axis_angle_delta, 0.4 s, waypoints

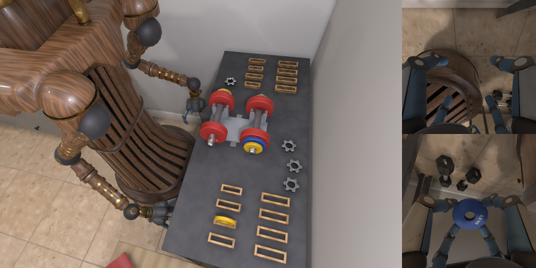R 283 -310 325, 77 28 -57, 7 86 51, 81, tips 0 -49 179, 52 1 179, 0 52 179, -49 0 179. L 210 308 400, 0 -14 -99, 71 70 -10, 136, tips 0 78 179, 77 0 179, 0 -78 179, -77 0 179. Base. Camera 583 -547 1621, -21 50 -84, 96 26 -9

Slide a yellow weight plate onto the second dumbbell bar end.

right position: -1.9 0.4 7.5; rotation: 0.87 -0.30 -0.39 23.2; gripper: 6.6; thumb: 0.0 1.7 -0.6; index: -2.6 0.2 -0.8; middle: -0.1 -2.7 -0.9; ring: 2.5 0.0 -0.9
left position: 0.0 0.0 0.5; gripper: 13.5; thumb: 0.0 0.0 0.0; index: 0.0 0.0 0.0; middle: 0.0 0.0 0.0; ring: 0.0 0.0 0.0
base: 0.0 0.0 0.0
